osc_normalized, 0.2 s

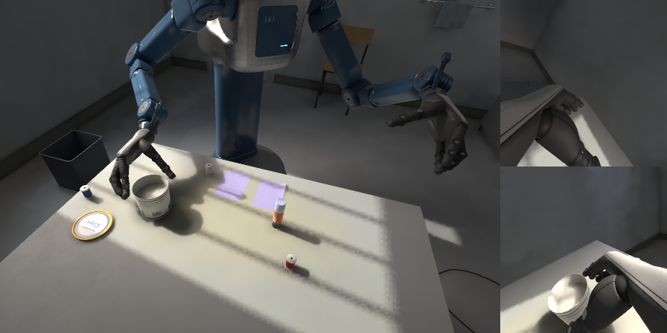R 435 -624 88, 82 12 -55, 15 -99 0, 133, tips 21 -12 176, 30 140 180, 6 145 178, -18 146 173, -39 139 150. L 846 28 338, 7 -96 -28, -98 -13 17, 136, tips 21 15 175, 30 -148 177, 6 -149 178, -18 -150 173, -40 -147 146. Camera 1119 -658 717, -64 40 -66, 48 88 6

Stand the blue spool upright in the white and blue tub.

[0.132, 0.014, -0.110, 0.000, 0.000, 0.000, -0.85, 0.000, 0.036, 0.001, -0.001, -0.022, -0.001, 0.000, -0.027, 0.000, 0.000, -0.031, 0.000, 0.001, -0.067, 0.036, 0.001, -0.002, -0.001, 0.000, 0.000, 0.000, -1.00, 0.000, 0.000, 0.000, 0.000, 0.000, 0.000, 0.000, 0.000, 0.000, 0.000, 0.000, 0.000, 0.000, 0.000, 0.000]
